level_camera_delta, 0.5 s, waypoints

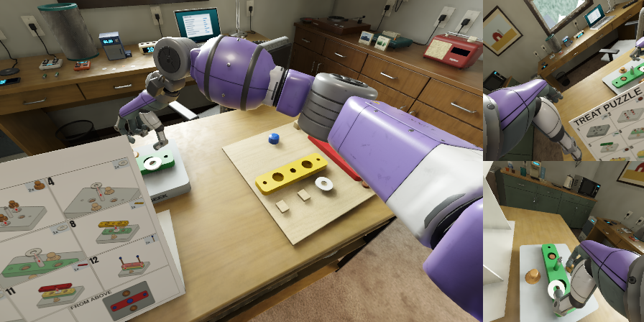R -232 317 362, -6 97 -23, -97 0 24, 32, tips 16 14 113, 16 78 108, 6 43 74, -10 40 66. L -512 93 44, 0 100 0, 46 0 -89, 96, tips 15 12 123, 21 -106 124, 4 -106 125, -13 -107 122. Base. Head -27 45. Camera 440, 0 71 70, 100 0 0

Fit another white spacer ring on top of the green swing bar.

R500526500500500500498t499501496i500500500m500500501r500501501 L500500500
